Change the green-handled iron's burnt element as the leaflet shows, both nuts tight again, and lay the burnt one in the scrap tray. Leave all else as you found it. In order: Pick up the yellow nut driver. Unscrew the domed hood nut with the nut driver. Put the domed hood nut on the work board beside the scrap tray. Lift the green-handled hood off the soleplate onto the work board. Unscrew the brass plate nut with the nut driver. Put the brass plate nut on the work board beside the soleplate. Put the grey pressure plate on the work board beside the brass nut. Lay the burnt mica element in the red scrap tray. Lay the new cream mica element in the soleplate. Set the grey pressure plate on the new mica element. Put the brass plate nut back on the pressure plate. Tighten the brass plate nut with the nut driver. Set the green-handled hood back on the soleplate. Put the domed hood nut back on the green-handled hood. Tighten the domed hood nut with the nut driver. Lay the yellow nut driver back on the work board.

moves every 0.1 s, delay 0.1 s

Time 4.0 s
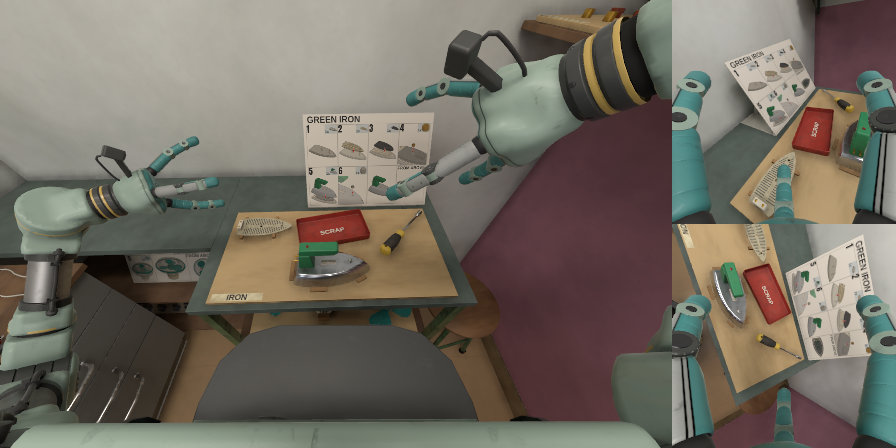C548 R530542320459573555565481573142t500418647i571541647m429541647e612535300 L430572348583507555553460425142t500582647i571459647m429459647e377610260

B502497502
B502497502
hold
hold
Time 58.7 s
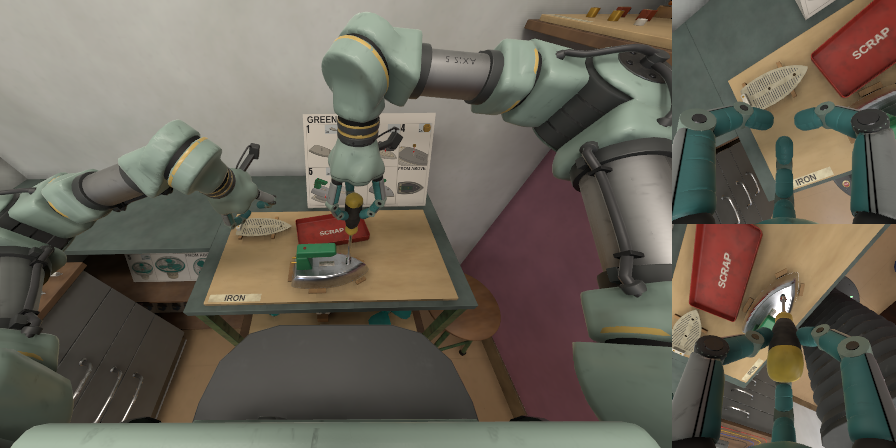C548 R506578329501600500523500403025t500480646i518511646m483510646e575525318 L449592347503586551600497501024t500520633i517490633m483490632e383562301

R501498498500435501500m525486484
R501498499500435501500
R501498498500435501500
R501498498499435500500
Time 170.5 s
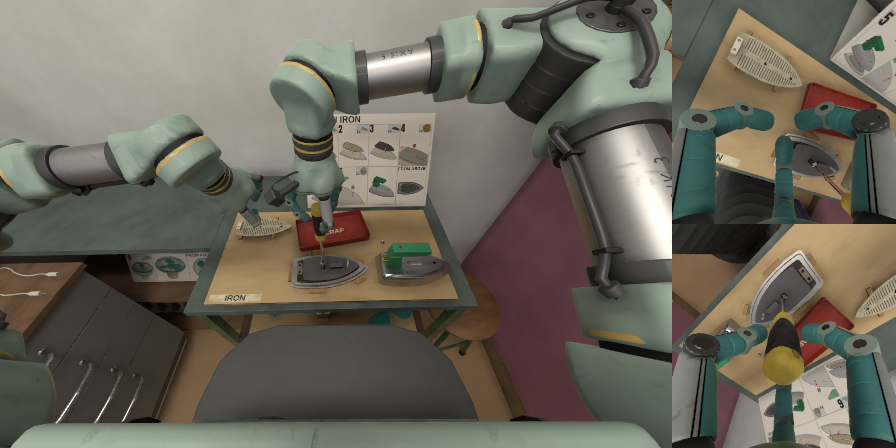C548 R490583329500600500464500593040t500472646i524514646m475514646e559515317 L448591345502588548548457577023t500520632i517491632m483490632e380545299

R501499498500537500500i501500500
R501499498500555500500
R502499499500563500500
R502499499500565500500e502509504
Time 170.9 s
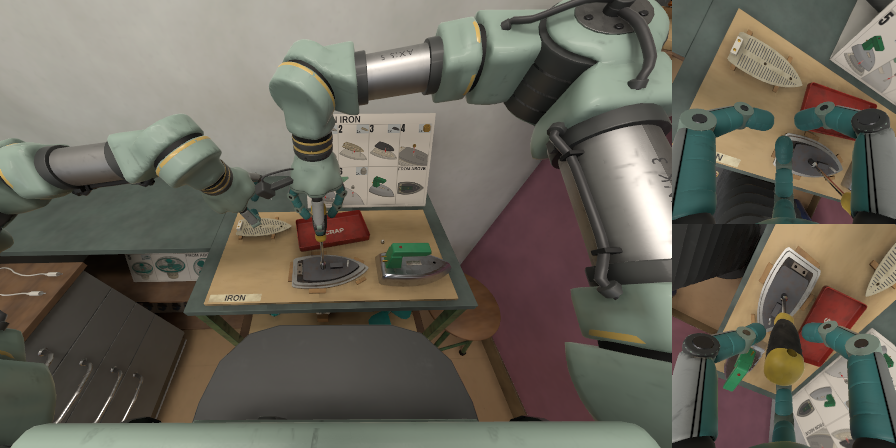C548 R489583329500600500501500600042t500471646i525514646m475514647e558515317 L448591345502588548548457577023t500520632i517491632m483490632e380545299

R502499499500565500500
R501499499500565500500
R501499499501565500500
R501498498501565500500
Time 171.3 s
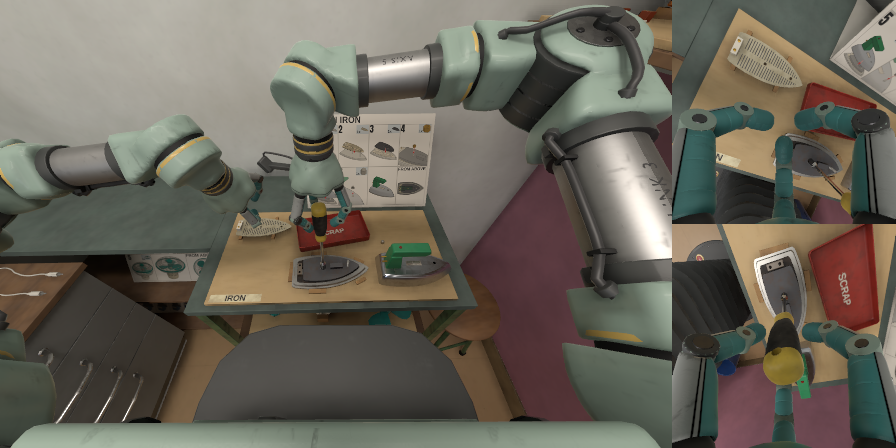C548 R490583329500600500575500567042t500471646i525514646m475514647e559518318 L448591345502588548548457577023t500520632i517491632m483490632e380545299

R501498498501565500500
R501499498500565501500
R501499499500565501500
R501499499500565500500
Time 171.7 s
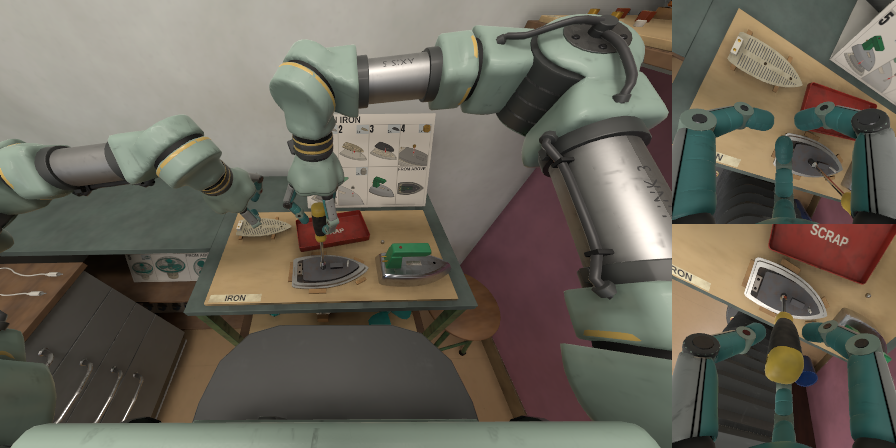C548 R490583329500600500599500490042t500471646i525514646m475514647e559520319 L448591345502588548548457576023t500520632i517491632m483490632e380545299

R501498499500564500500
R501499498500564500500
R501499499500565500500e500513504
R501499499500565500500
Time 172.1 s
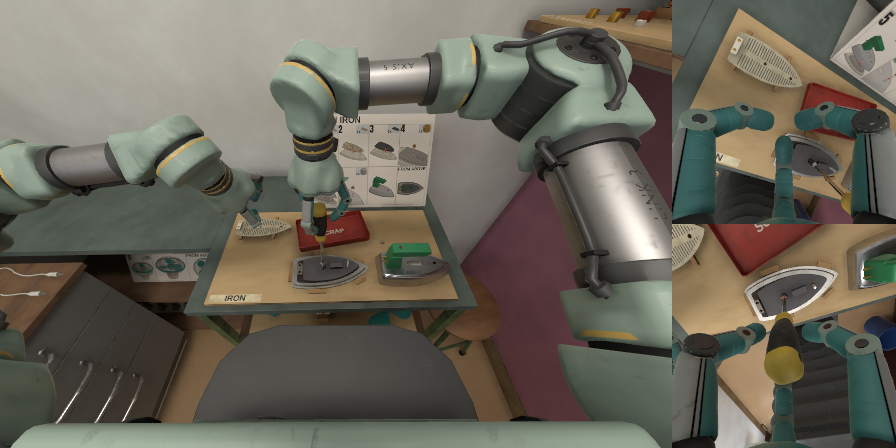C548 R490583329500600500560500420042t500471646i525514646m475514647e560522320 L448591345502588548548457577023t500520632i517491632m483490632e380545299

R501499499500565500500
R501499498500565500500
R501499498500565500500
R501499498500565500500
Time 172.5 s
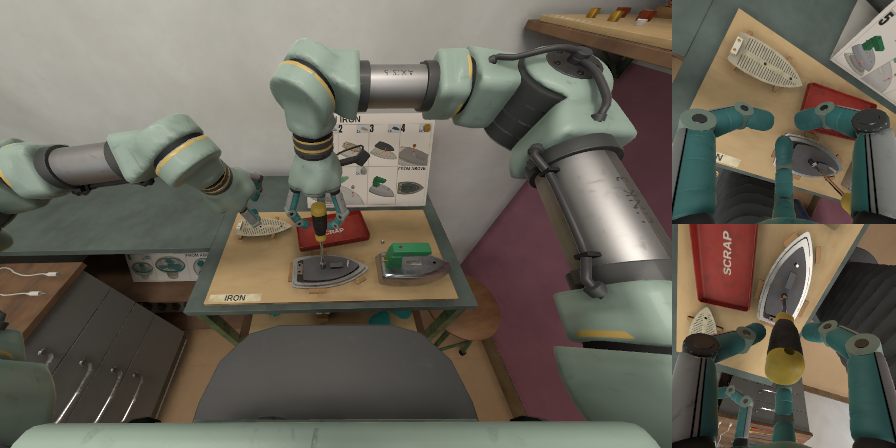C548 R490583329500600500481500402042t500471646i525514646m475514647e560526321 L448591345502588548548457577023t500520632i517491632m483490632e380545299

R501499499500565500500m501499500
R501499499500565500500t500505500i493496500m505497500
R501499499500564500500i492496500
R501499499500536500500t500505500i496498500m505497500
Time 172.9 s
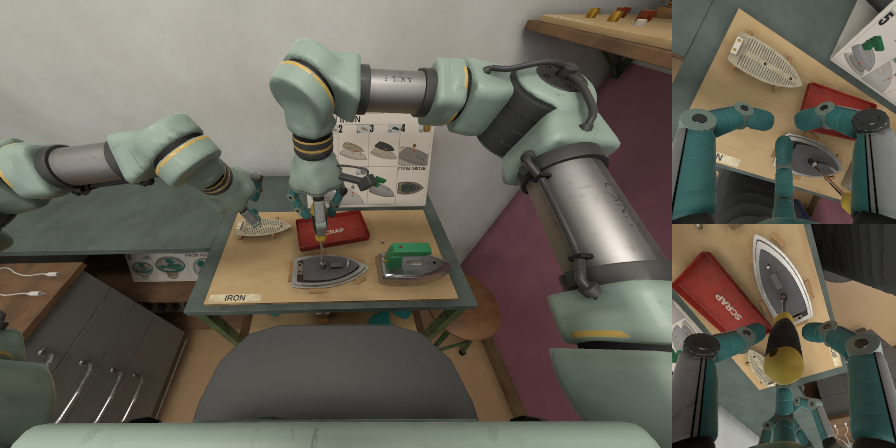C548 R490583329500600500415500448039t500472647i524514646m476514647e559530322 L448591345502588548548457576023t500520632i517491632m483490632e380545299

R501499499500491500500t500505500i496498500m505497500
R501499498500454500500t500503500i499500500m502499500e501495499
R502499498500439500500t500512494i483490491m517491491
R502499499500436500500t500523487i470482479m530483479
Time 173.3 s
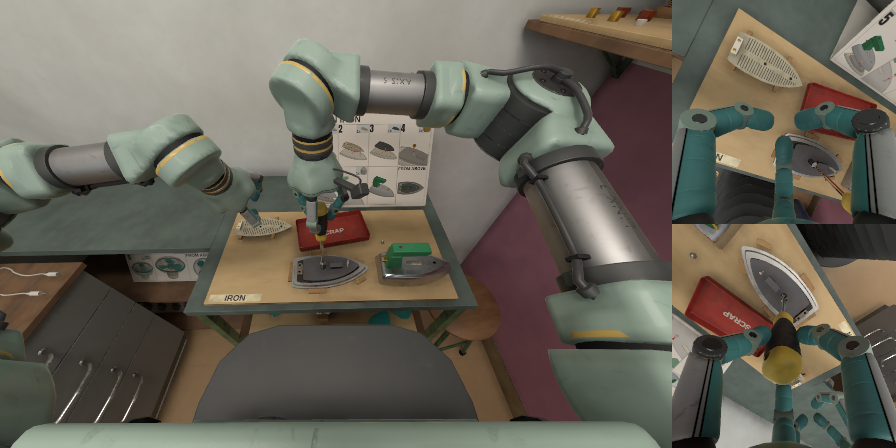C548 R490583329500600500411500454029t500477647i520512647m480511647e559530322 L448591345502588548548457577023t500520632i517491632m483490632e380545299

R501498499500435500500t500525485i468481476m533482476
R501498499500435501500t500524487i470482478m531483478
R501498499500435501500t500525486i468480476m532482476
R501498499500435500500t500526485i467480475m533481475
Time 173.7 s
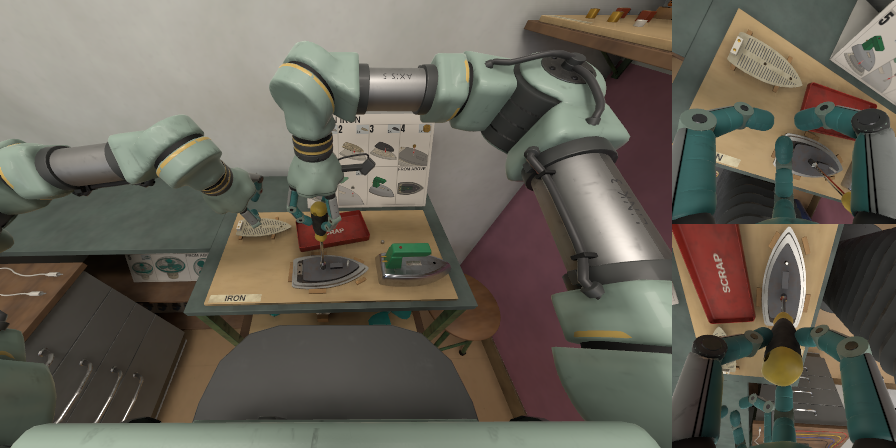C548 R490584329500600500473500404025t500479645i518511645m482510646e559526321 L448591345502588548548457577023t500520632i517491632m483490632e380545299

R501498498501435500500
R501498498501435500500
R501498498500435501500
R501498499500435500500
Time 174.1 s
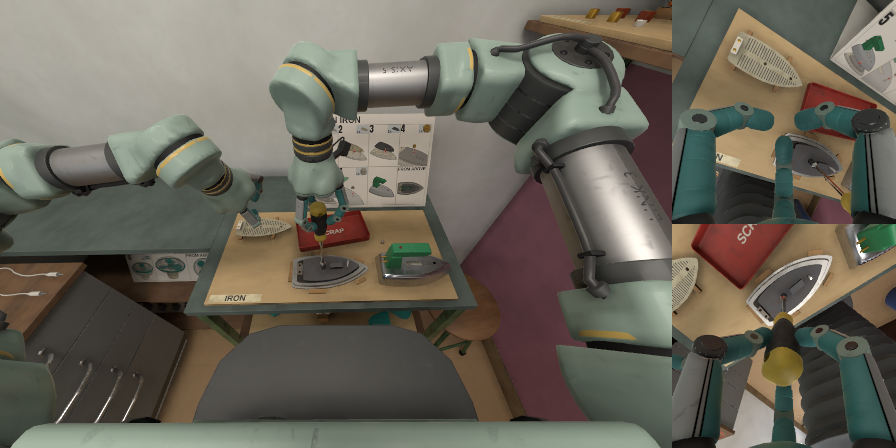C548 R490584328500600500553500415025t500479645i517511645m482510646e559522320 L448591345502588548548457577023t500520632i517491632m483490632e380545299

R501498499500435500500
R501498499500435500500
R501498499500435500500e500498499
R501498499500435500500i468479475m533482476
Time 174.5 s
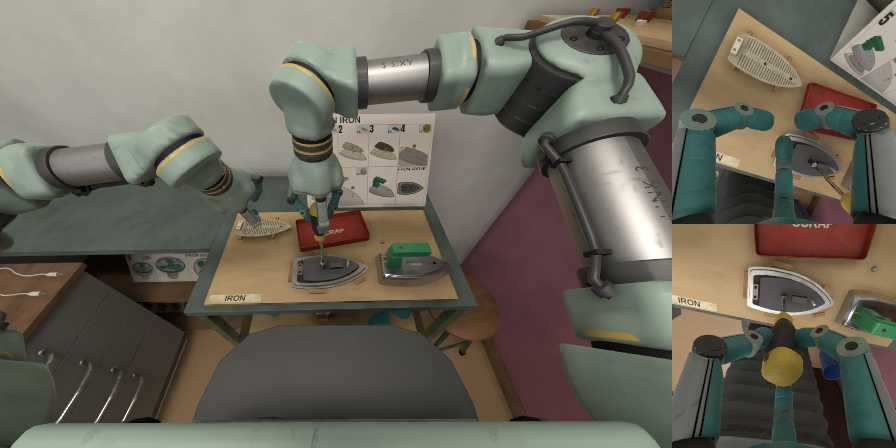C548 R490583329500600500598500482025t500479645i517511645m482510646e559519319 L448591345502588548548457577023t500520632i517491632m483490632e380545299

R501498498500435500500
R502498498500435500500
R502498499500435500500
R501498499500436500500
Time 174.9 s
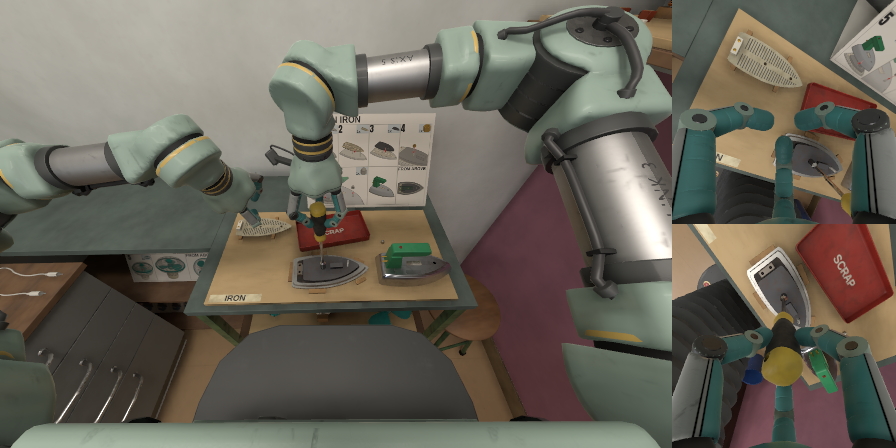C548 R490583328500600500579499561025t500479645i518511645m482510646e559517318 L448591345502588548548457577023t500520632i517491632m483490632e380545299

R501498499500436500500t500524486i469480476m531483477
R501498499500435500500t500512494i484489491m517491491
R501498499500435500500t500499500i500500501m500500501
R501499498500449500500t500499500i501501500m499501500
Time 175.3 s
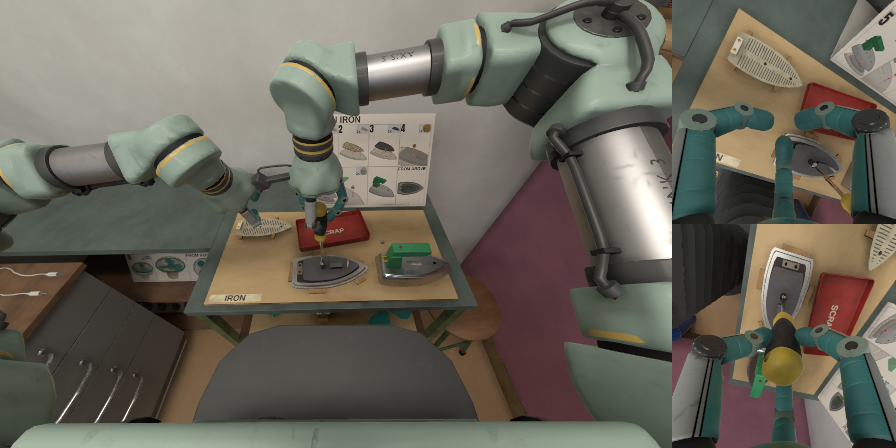C548 R490583329500600501509499600025t500479645i518511646m482510646e559516317 L448591345502588548548457577023t500520632i517491632m483490632e380545299

R501499498500472500500t500498500i502502500m498502500
Rt500497499i502502499m497502499
Rt500495500i505502500m495503500
R501499499500500500500i505502500
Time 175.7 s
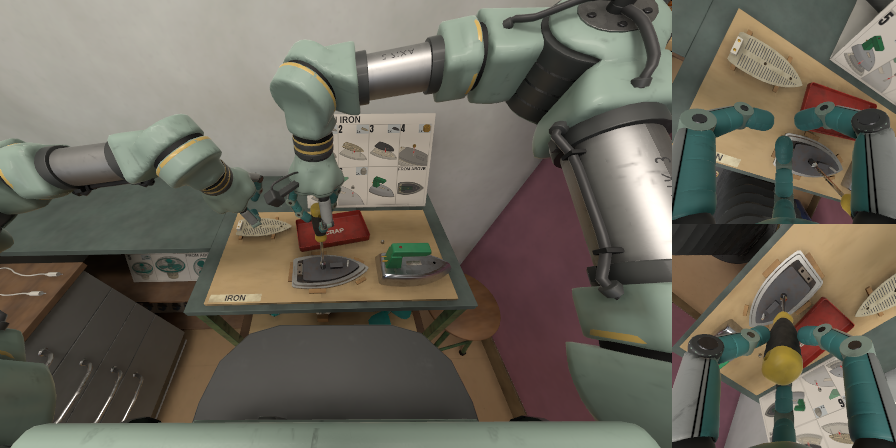C548 R490583329500600500464500593032t500475645i520513646m480512646e559515317 L448591345502588548548457576023t500520632i517491632m483490632e380545299

Rt500497501
Rm498501500
R502499499500510500500
R502499499500531500500
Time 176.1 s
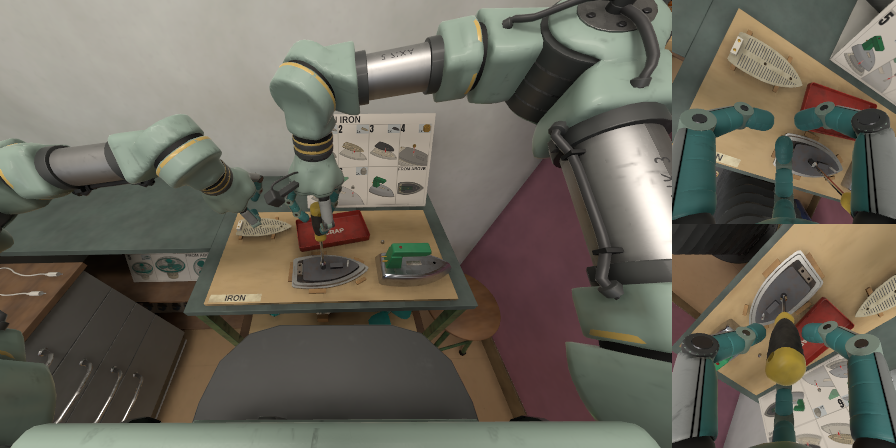C548 R490583329500600500464500593041t500471646i525514646m475514646e559515317 L448591345502588548548457577023t500520632i517491632m483490632e380545299

R501499499500551500500
R501498499500561500500
R501498498500563500500
R501499498500563500500e501510504
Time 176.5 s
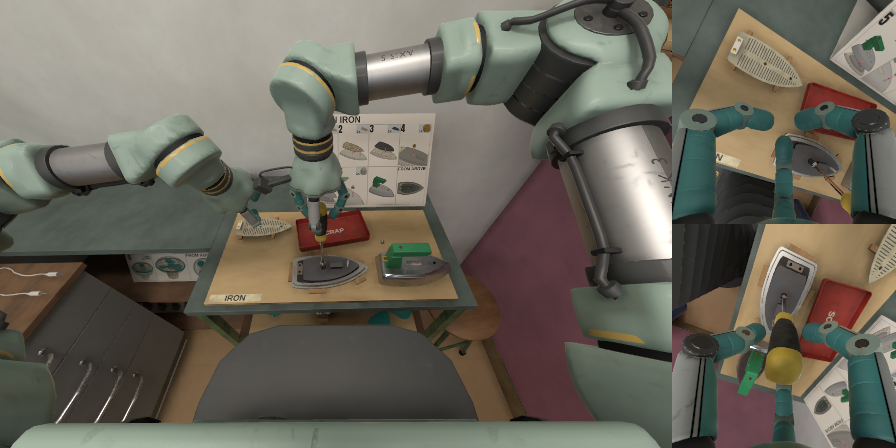C548 R490583329500600500516500599042t500471646i525515646m475515646e558515317 L448591345502588548548457577023t500520632i517491632m483490632e380545299

R501499498500563501500
R501499499500563501500
R502499499500563500500
R501499499500563500500
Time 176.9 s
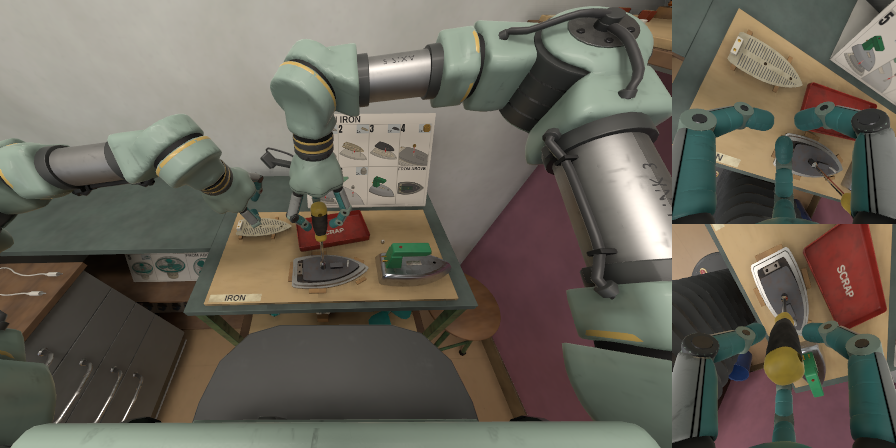C548 R490583329500600500583500556042t500471646i525515646m475515646e559518318 L448591345502588548548457577023t500520632i517491632m483490632e380545299

R501499499500563500500
R501499498500563500500
R501499498500564500500
R501498499500564500500
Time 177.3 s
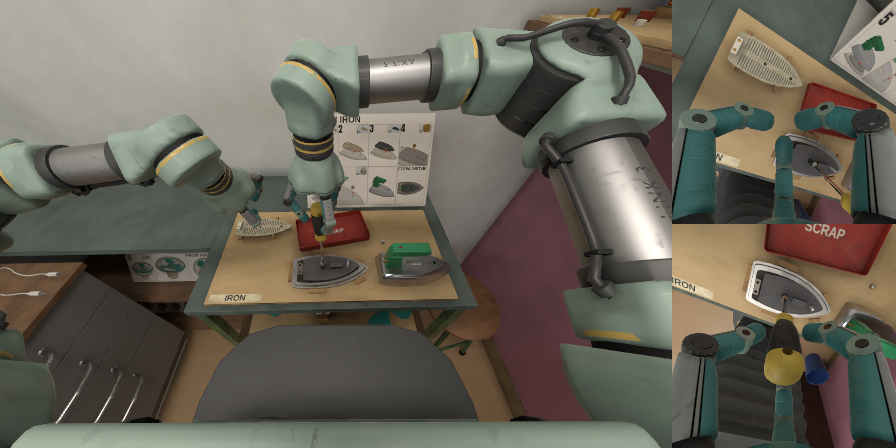C548 R490583329500600500598500479042t500471646i525515646m475515646e560520319 L448591345502588548548457576023t500520632i517491632m483490632e380545299

R501498499500563500500
R501499499500563500500
R501499498500563500500
R501499498500563500500
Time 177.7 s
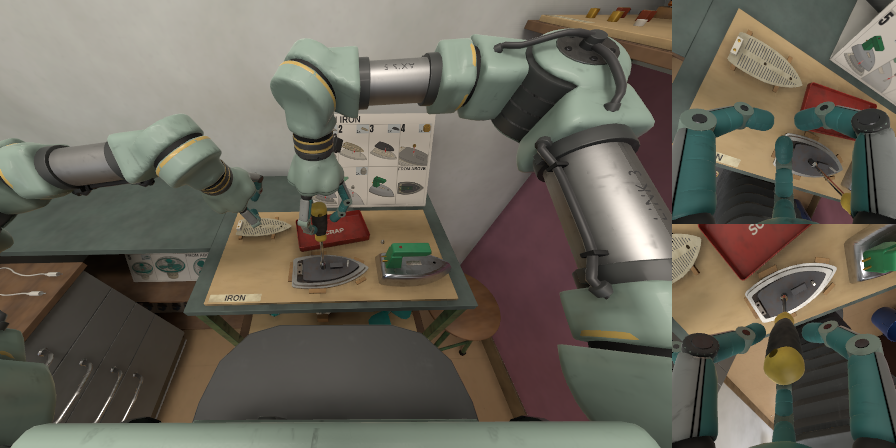C548 R490583329500600500552500415042t500471646i525515646m475515646e560522320 L448591345502588548548457577023t500520632i517491632m483490632e380545299

R502499499500563500500
R501499499500563500500e499513504
R501499499500563500500
R501499499500563500500
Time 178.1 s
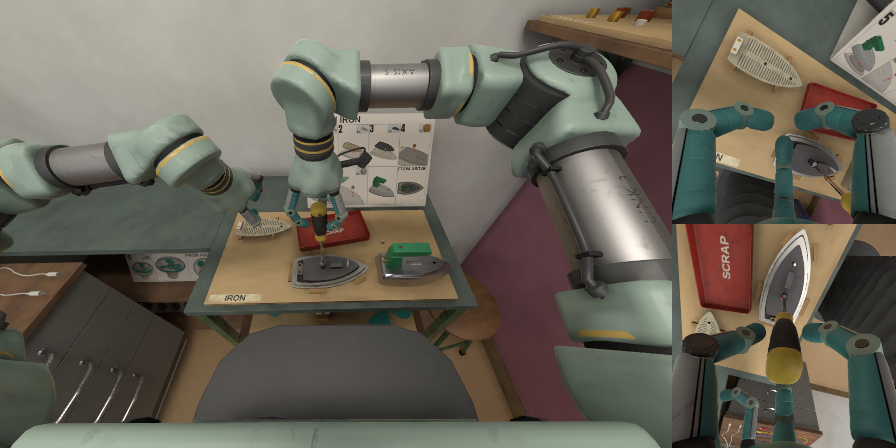C548 R490583329500600500475500403042t500471646i525515646m475515646e560526321 L448591345502588548548457577023t500520632i517491632m483490632e380545299

R501499499500563500500t500507500i495497500m506496500
R501499498500563500500t500502499i497498499m503498499
R501499498500553500500t500512496i485491494m516491494
R501499498500532500500t500504501i497498501m504498501
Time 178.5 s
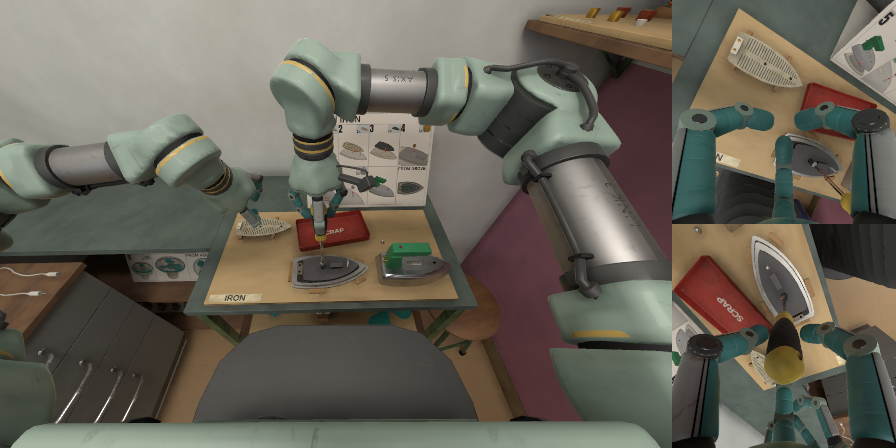C548 R490583329500600500413500451035t500475646i522513646m478513646e559530322 L448591345502588548548457577023t500520632i517491632m483490632e380545299

R501499499500513500500t500499502i504502502m499501502
Rt500508497i488494495m512493494
Rt500521488i472484481m528484480
Rt500528482i464480472m535480471
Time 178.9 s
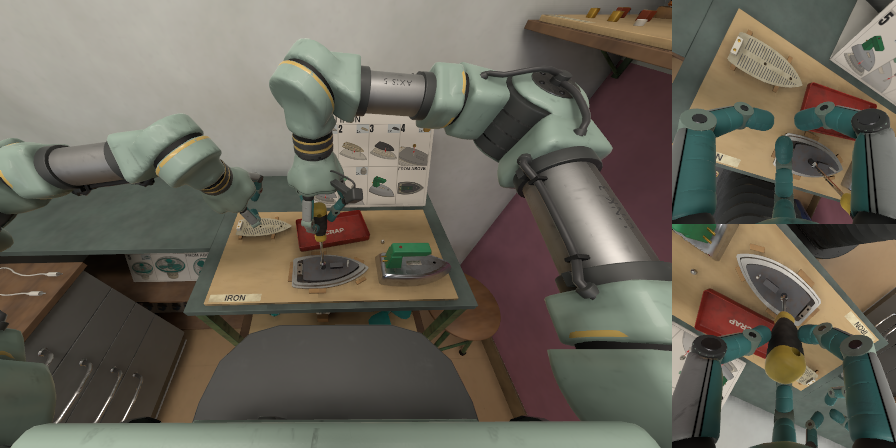C548 R490583329500600500402500478029t500477646i520511646m481511646e559531323 L448591345502588548548457576023t500520632i517491632m483490632e380545299

Rm534481473
hold
R501497498t500525485
R501494499
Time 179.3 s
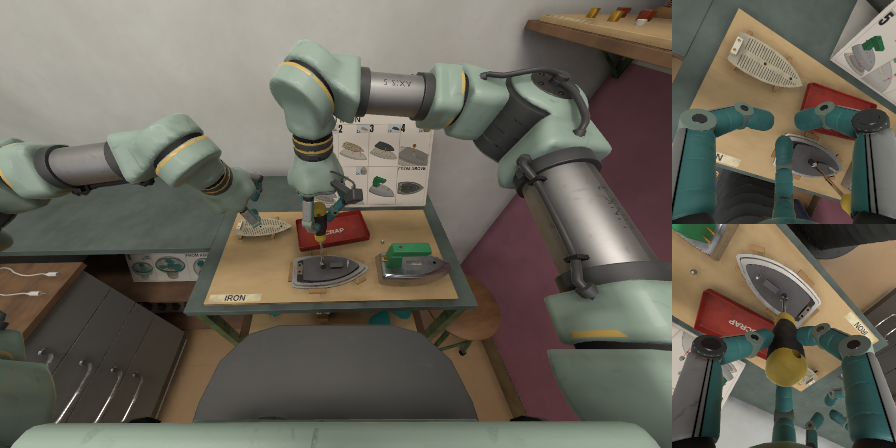C548 R490583329500600500402500478024t500480644i519510644m483510644e559531322 L448591345502588548548457577023t500520632i517491632m483490632e380545299

R501492499500490500500
R501494499500469500500
R502497498500449500500
R502498499501439500500
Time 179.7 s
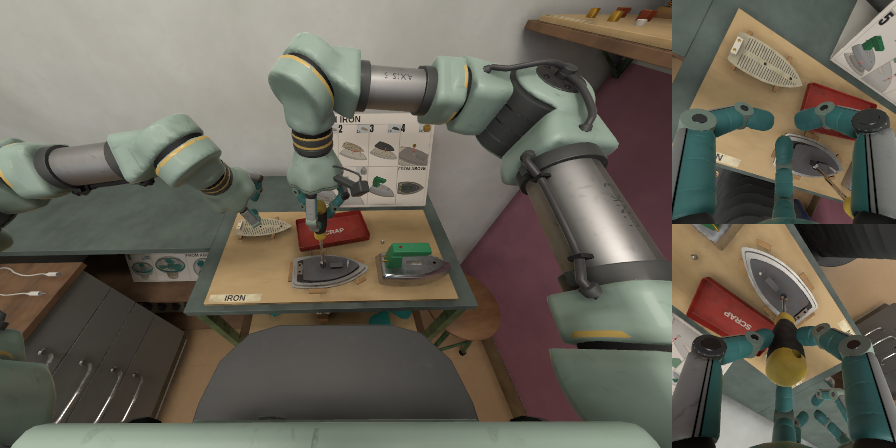C548 R490582329500600500410500456024t500480644i519510644m483510644e559529322 L448591345502588548548457577023t500520632i517491632m483490632e380545299

R501498499501437500500
R501498499500437500500
R501498498500437500500e500494498
R501498499500437500500
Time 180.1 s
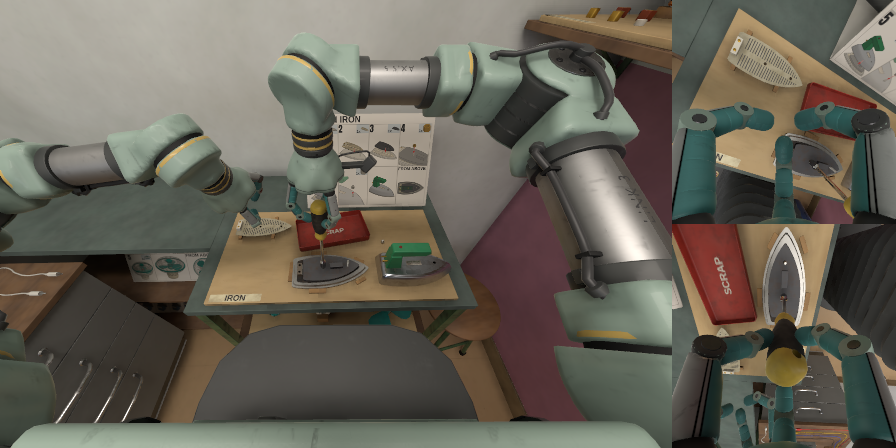C548 R490582329500600500469500405024t500480644i519510644m483510644e559525321 L448591345502588548548457576023t500520632i517491632m483490632e380545299

R501498499500437500500
R501498499500437500500
R501498498500436501500
R501498498500436501500
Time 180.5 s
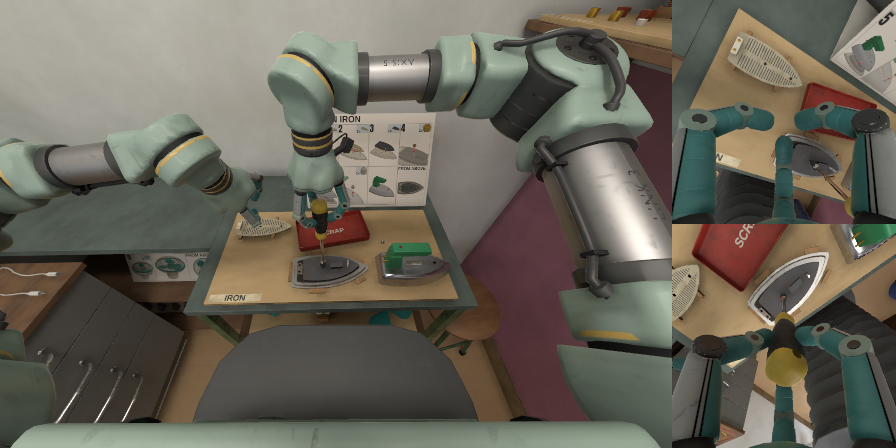C548 R490582329500600500547500412024t500480644i519510644m483510644e559522320 L448591345502588548548457577023t500520632i517491632m483490632e380545299

R502498499500437501500
R501498499501437500500
R501499499501437500500
R501499498500436500500
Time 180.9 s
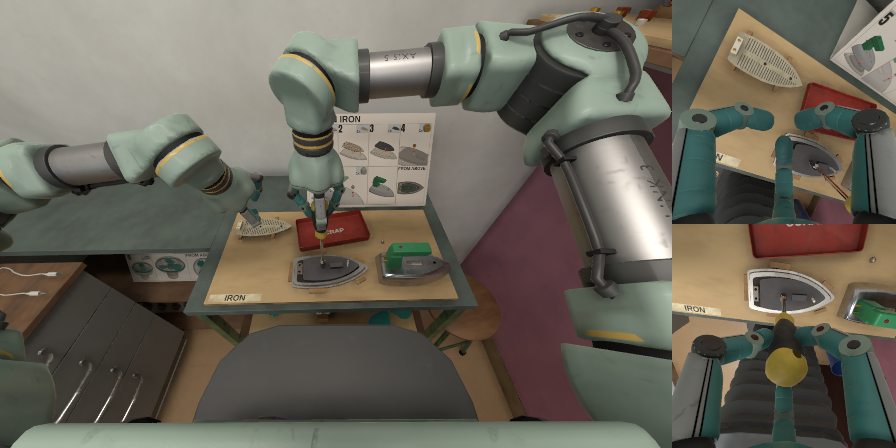C548 R490581329500600500596500474024t500480644i519510644m483510644e559519319 L448591345502588548548457576023t500520632i517491632m483490632e380545299

R501499498500437500500
R501498499500437500500
R501498499500437500500
R502498499500437500500
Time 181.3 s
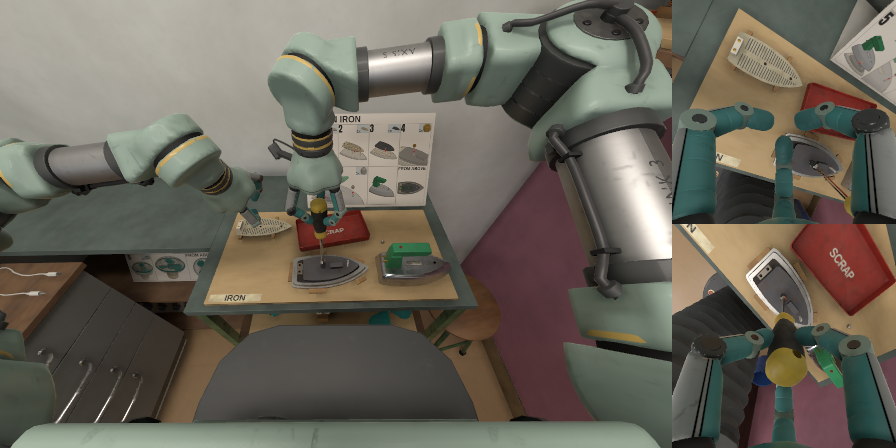C548 R490581329500600500586499552024t500480644i519510644m483510644e559516318 L448591345502588548548457577023t500520632i517491632m483490632e380545299

R501499499500437500500t500524486i465482473m534482474
R501498499500437500500
R501498498500436500500
R501498499500436500500
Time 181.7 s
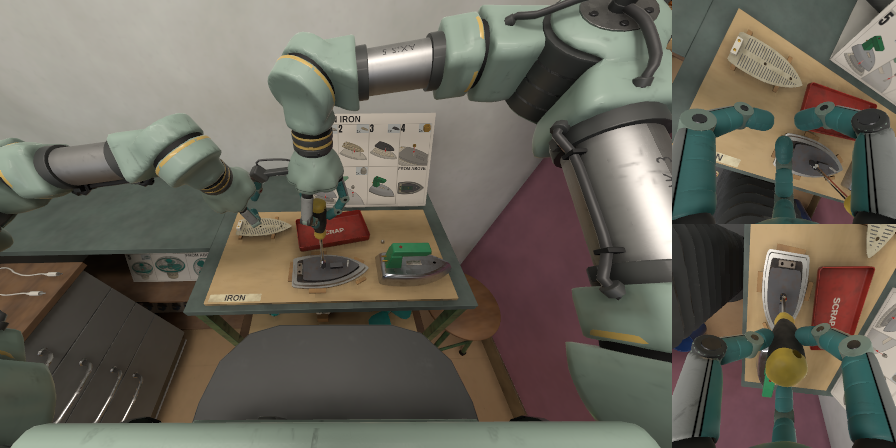C548 R490581329500600500522500598024t500480644i519510644m483510644e559515317 L448591345502588548548457577023t500520632i517491632m483490632e380545299

R502499499500447500500
R502499499500468500500
hold
hold
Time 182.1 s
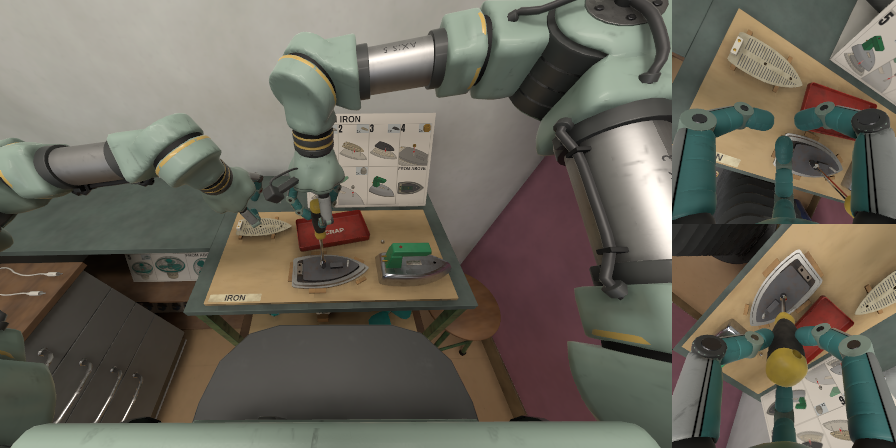C548 R490582329500600500464499593024t500480644i519510644m483510644e559514316 L448591345502588548548457577023t500520632i517491632m483490632e380545299

hold
R501497498
R501495498
R501493498
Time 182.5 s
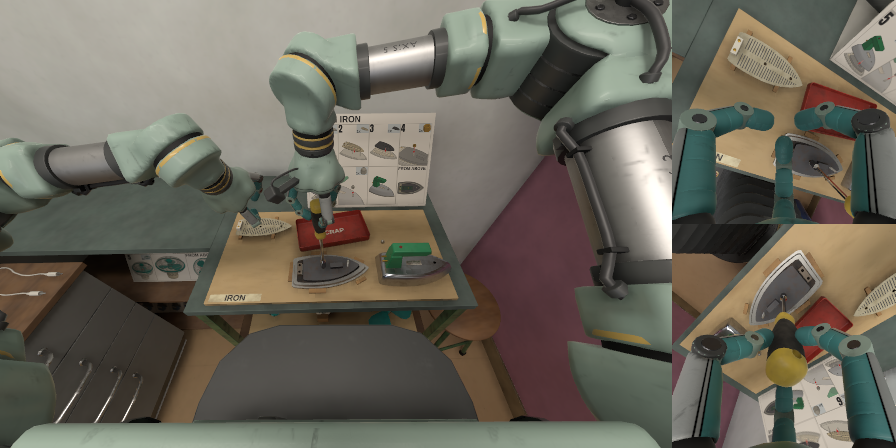C548 R490581329500600500464500593024t500480644i519510644m483510644e559513316 L448591345502588548548457577023t500520632i517491632m483490632e380545299

R501492499
R501491499i464482472
R501491499
hold
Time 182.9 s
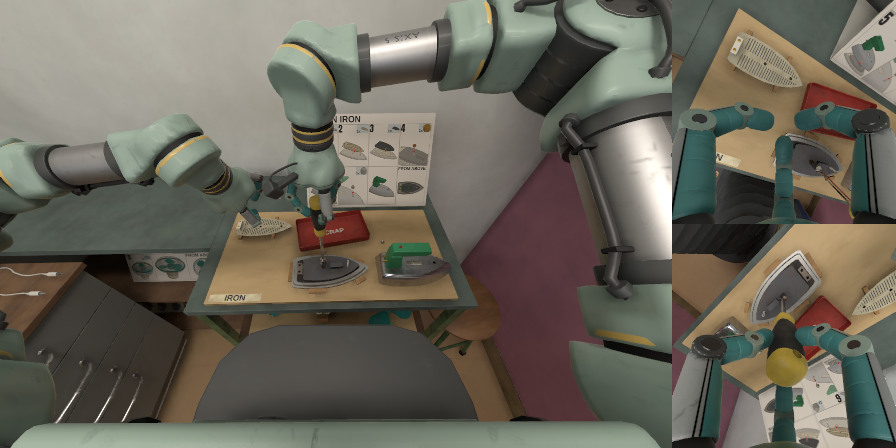C548 R490579329500600500464499593024t500480644i519510644m483510644e559512316 L448591345502588548548457576023t500520632i517491632m483490632e380545299

hold
hold
R501490499
R502482499
R505476502500503500500
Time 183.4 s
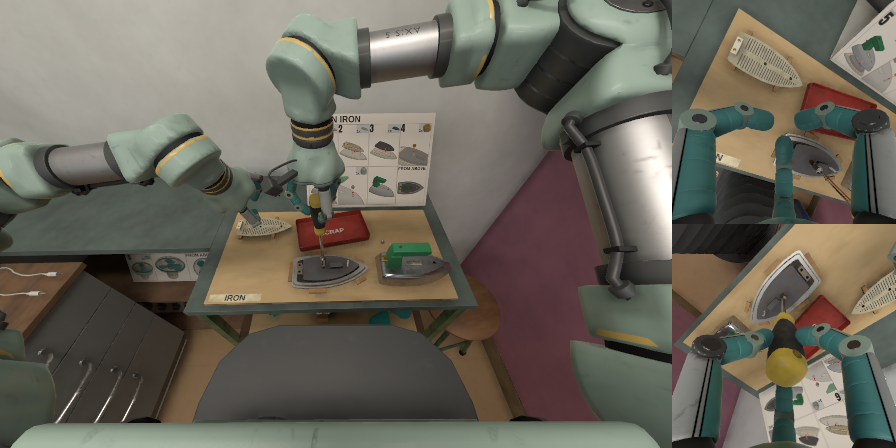C548 R490577329500600500464500593024t500481644i519510644m483510644e559511315 L448591345502588548548457577023t500520632i517491632m483490632e380545299

R512477506500507500500 L503498498
R525481516500515500500 L511498495497500500500
R538485525500522500500 L522498491493500500500
R548487533500528500500 L537498487488499500500
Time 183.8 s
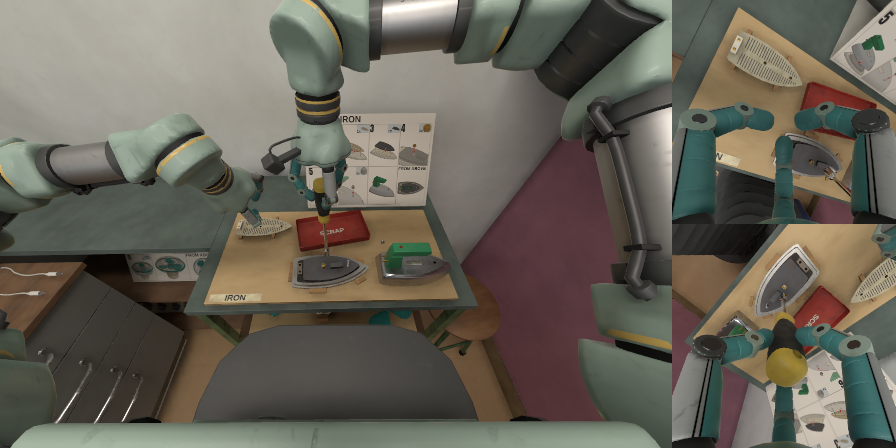C548 R494570331500600500472500596024t500480644i519510644m483510644e562507313 L450591345502588547548457577023t500520632i517491632m483490632e381544300

R552486536500531500500 L548498483484499501500
R553486537500532500500 L554498480481498501500
R553485536500532500500 L556498478480498501500
R552486535500532500500 L557500477480498500500
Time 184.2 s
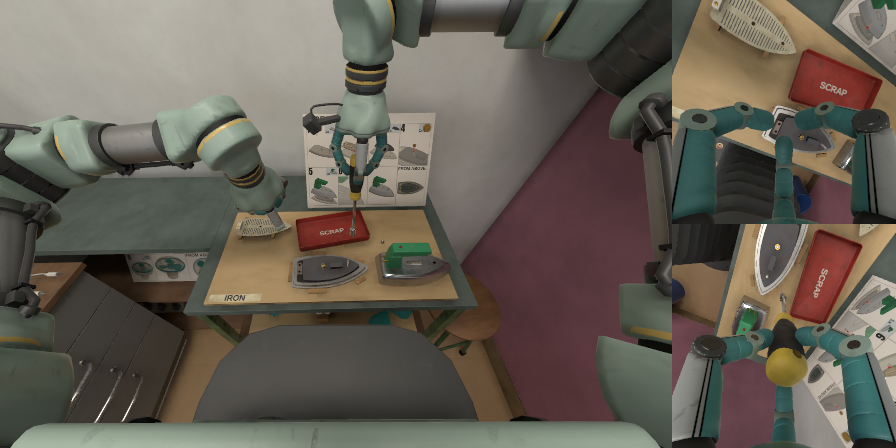C548 R511565344500600500510500600024t500481644i519510644m483510644e573506310 L465591339501595530547473584023t500520632i517491632m483490632e395541311

R551486535500532499500 L555504478481499500500
R551486536500531499500 L546515481484499500500
R550485536501531499500 L534528486488499500500
R547486533501529499500 L519539491493499500500
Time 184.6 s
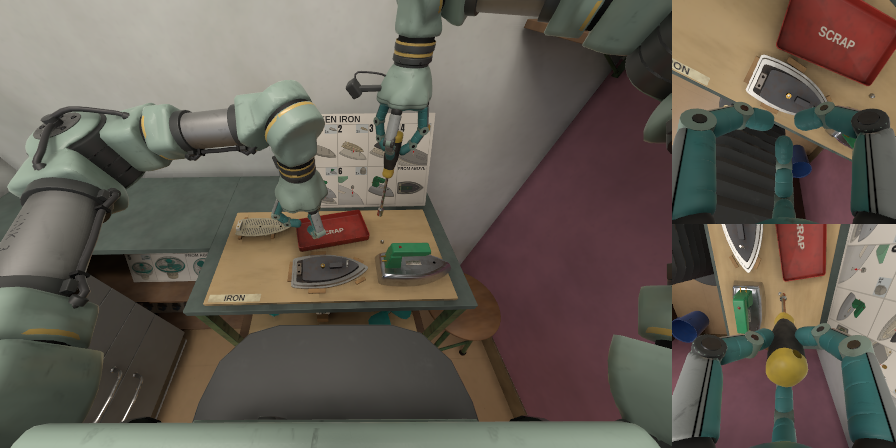C548 R530560358500600499549501587024t500481644i519510644m483510644e579506308 L484593331500600506545494589023t500520632i517491632m483490632e415543320

R541488529501526499500 L508545496
R531491522500520500500t500523487i463483471m534483474 L501547498
R521493515500514500500 L499545498
R511495507500508499500 L499537498e497532497
